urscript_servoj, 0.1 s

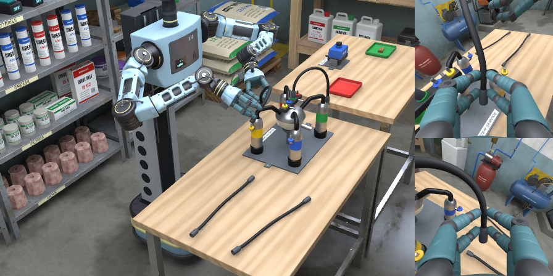R joints 50 59 -42 123 36 -63 112, 593 -210 283, 88 16 -45, 35 -86 37, 6, tips 18 -11 131, 19 11 131, -19 12 131, -19 -13 130. L joints 72 42 -79 124 35 -51 128, 505 -27 222, 64 -59 -50, -75 -63 -22, 6, tips 18 11 131, 19 -12 131, -19 -13 131, -19 12 130. Torso joints 660. Base. Camera 1388 -1568 1179, -51 67 -54, 82 58 -5
servoj([0.8657, 1.0256, -0.7302, 2.1477, 0.6240, -1.0997, 1.9484]) # right
rq_move(240) # right
set_thumb([0.018, -0.011, 0.131]) # right
set_index([0.019, 0.011, 0.131]) # right
set_middle([-0.019, 0.012, 0.131]) # right
set_ring([-0.019, -0.013, 0.130]) # right
servoj([1.2635, 0.7258, -1.3873, 2.1667, 0.6047, -0.8945, 2.2276]) # left
rq_move(240) # left
set_thumb([0.018, 0.011, 0.131]) # left
set_index([0.019, -0.012, 0.131]) # left
set_middle([-0.019, -0.013, 0.131]) # left
set_ring([-0.019, 0.012, 0.130]) # left
set_torso([0.660])
set_base([0.000, 0.000, 0.0000])

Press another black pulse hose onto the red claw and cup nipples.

servoj([0.8662, 1.0250, -0.7307, 2.1473, 0.6238, -1.1007, 1.9487]) # right
rq_move(255) # right
set_thumb([0.019, 0.031, 0.095]) # right
set_index([0.019, -0.040, 0.072]) # right
set_middle([-0.019, -0.039, 0.074]) # right
set_ring([-0.019, 0.037, 0.076]) # right
servoj([1.2632, 0.7259, -1.3881, 2.1669, 0.6047, -0.8938, 2.2264]) # left
rq_move(255) # left
set_thumb([0.019, -0.030, 0.096]) # left
set_index([0.019, 0.040, 0.072]) # left
set_middle([-0.019, 0.037, 0.076]) # left
set_ring([-0.019, -0.037, 0.076]) # left
set_base([0.000, 0.000, 0.0001])
